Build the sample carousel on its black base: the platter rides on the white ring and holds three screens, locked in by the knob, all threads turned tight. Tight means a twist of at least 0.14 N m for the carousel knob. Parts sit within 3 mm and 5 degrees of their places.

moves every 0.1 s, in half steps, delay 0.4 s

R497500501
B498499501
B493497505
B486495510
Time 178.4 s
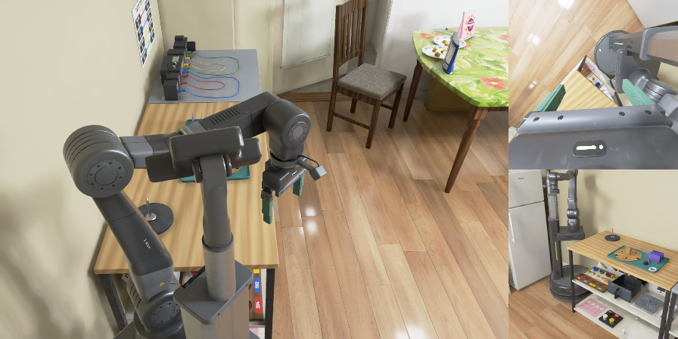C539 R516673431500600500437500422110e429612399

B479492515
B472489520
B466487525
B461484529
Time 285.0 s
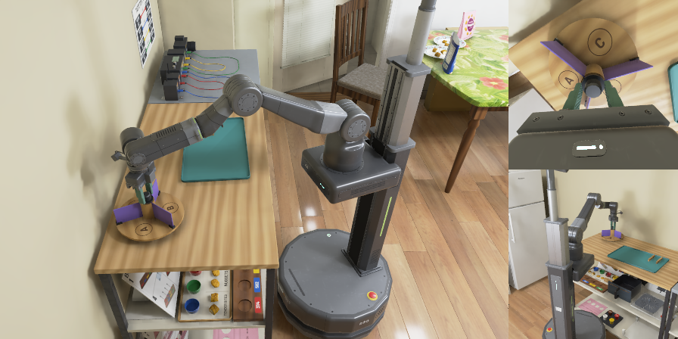C539 R406745517501600500511500599041e492653532

R502498501
hold
hold
R502498501500548500500
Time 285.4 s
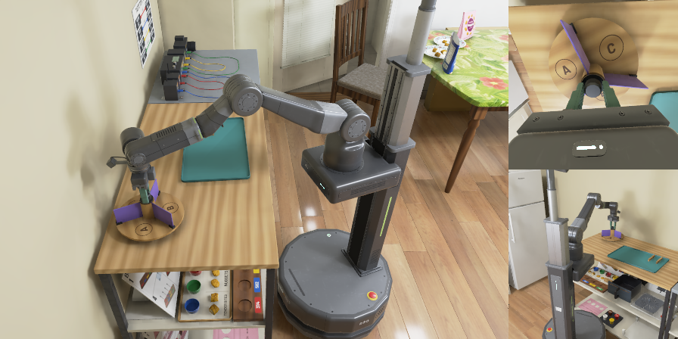C539 R406745517501600500491500600031e492653532

R502498501500598500500
R502498501500616500500
R502498501500616500500
R502498501501618498500
R502498501501618498500
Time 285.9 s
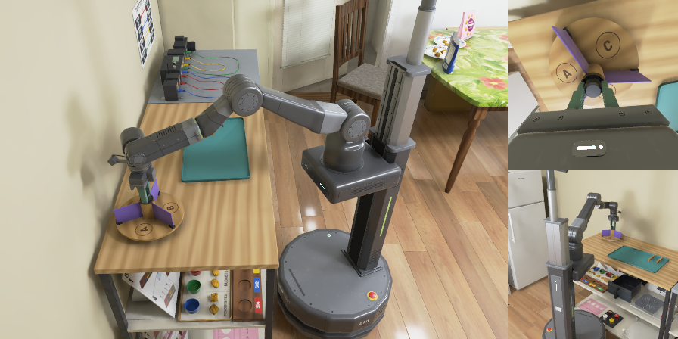C539 R406745517500600499527501596030e492653532

R502498501500618500500
R502498501501616498500
R502498501501616498500
R502498501501618498500
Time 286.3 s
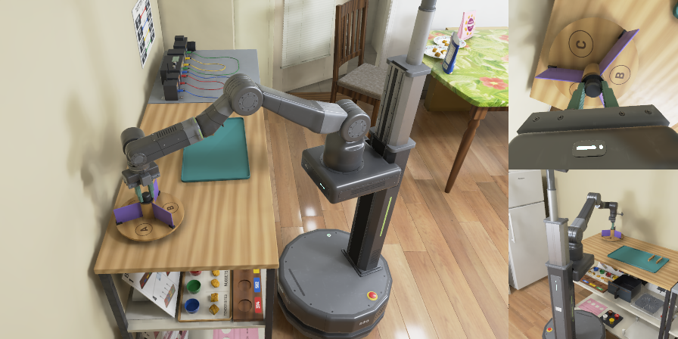C539 R406745517500600499592501540030e492652532

R502498501501618498500
R502498501501618498500
R502498501500618500500
R502498501500616500500
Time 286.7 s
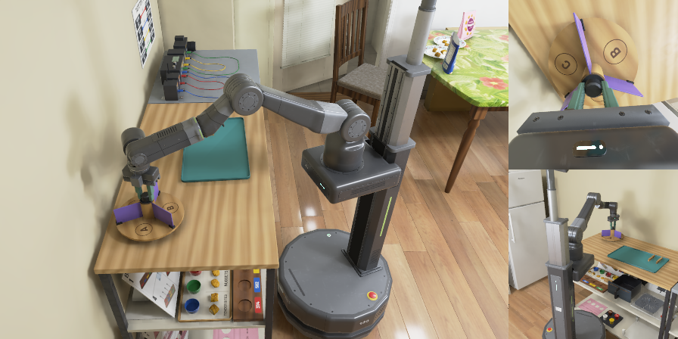C539 R406745517499600500589501454030e492652532

R502498501500616500500
R502498501500618500500
R502498501500618500500
R502498501500618500500
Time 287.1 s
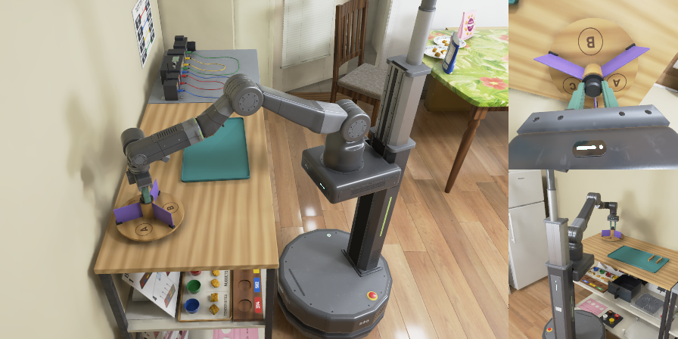C539 R406745517499600501521501402030e492653532

R502498501500618500500
R502498501500616500500
R502498501500616500500
R502498501500618500500
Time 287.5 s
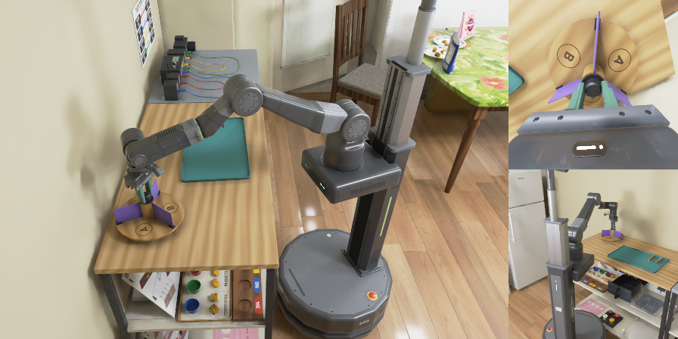C539 R406745517500600501437500422030e492653532

R502498501498618499500
R502498501498618499500
R502498501501618498500
R502498501501608498500
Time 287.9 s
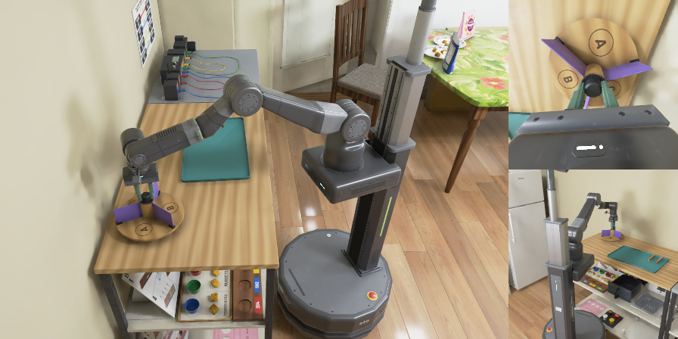C539 R406745517500600501400500499030e492653532

R502498501498568499500
hold
hold
R502498501500500500500
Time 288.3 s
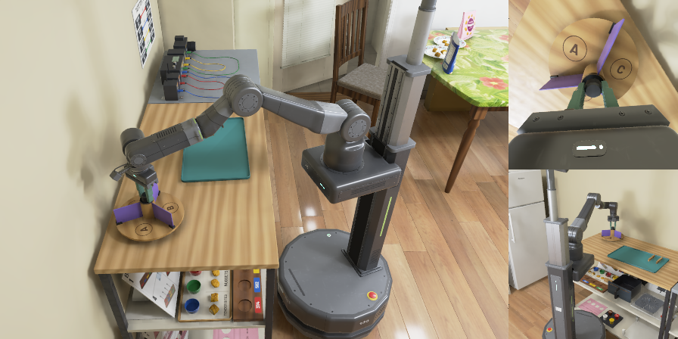C539 R406745517500600500434500575030e492653532

hold
hold
R502498501500500500511
hold
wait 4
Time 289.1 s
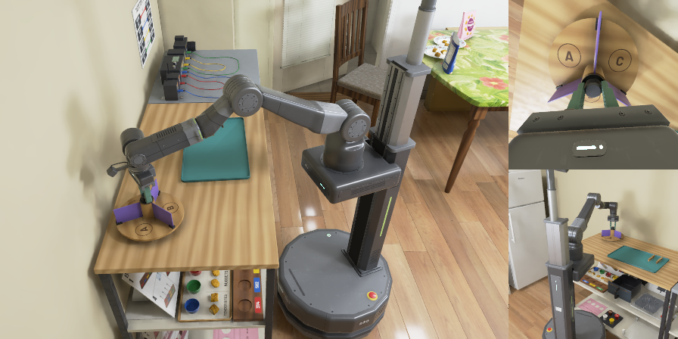C539 R406745517500600500443500582030e492653532

R503498499498492499500
R503498499498452499500
R502498501500408500500
R502498501499388502500
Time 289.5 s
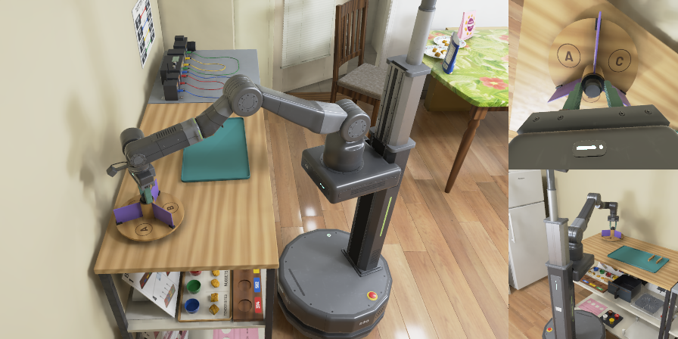C539 R406745517500600500443500582041e492653532

R502498501499384502500
R502498501500384500500
R503500499500384500500
R503500499499386502500
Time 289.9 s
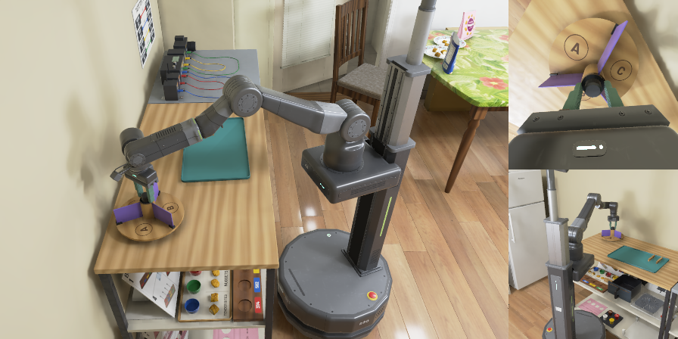C539 R406745517501600500404501527041e492653532

R502498501499386502500
R502496501500384500500
R502498501500384500500
R503498499500384500500
